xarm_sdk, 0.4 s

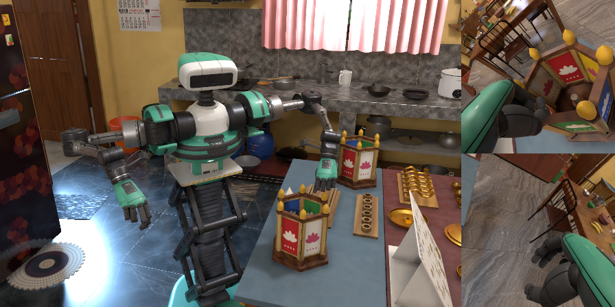R 397 -400 331, 0 0 -100, 96 26 0, 34, tips 15 22 124, 24 71 125, 6 71 125, -10 40 66, -21 39 60. L 395 305 242, -1 0 -100, -73 69 1, 0, tips 35 -65 102, 21 -42 64, 5 -40 64, -10 -38 59, -22 -37 55. Base. Camera 1491 -624 1031, -82 41 -40, 45 89 -2
right.set_servo_cartesian([396.7, -400.4, 330.9, -179.7, 0.1, 105.2])
right.set_gripper_position(301)
right.move_thumb(15.4, 22.2, 124.1)
right.move_index(23.6, 70.9, 125.3)
right.move_middle(6.2, 71.5, 125.4)
right.move_ring(-9.9, 40.1, 66.2)
right.move_little(-21.2, 39.1, 59.8)
left.set_servo_cartesian([395.0, 304.9, 241.9, 179.6, -0.5, -133.3])
left.set_gripper_position(0)
left.move_thumb(34.7, -65.2, 101.9)
left.move_index(20.7, -41.9, 64.0)
left.move_middle(5.0, -40.2, 63.7)
left.move_ring(-9.8, -37.6, 58.8)
left.move_little(-22.0, -37.4, 54.6)
base.move(0.0, 0.0, 0.0)

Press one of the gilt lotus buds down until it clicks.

right.set_servo_cartesian([396.6, -400.4, 331.0, -179.7, 0.1, 105.2])
right.set_gripper_position(307)
right.move_thumb(15.4, 22.1, 124.1)
right.move_index(23.6, 70.8, 125.3)
right.move_ring(-9.9, 40.0, 66.4)
right.move_little(-20.5, 39.0, 59.2)
left.set_servo_cartesian([394.4, 305.1, 221.7, 179.8, -0.3, -133.3])
left.move_thumb(34.1, -65.5, 101.7)
left.move_index(20.8, -41.8, 63.7)
left.move_middle(5.0, -40.2, 63.6)
left.move_ring(-9.9, -37.7, 58.6)
left.move_little(-21.8, -37.4, 54.6)
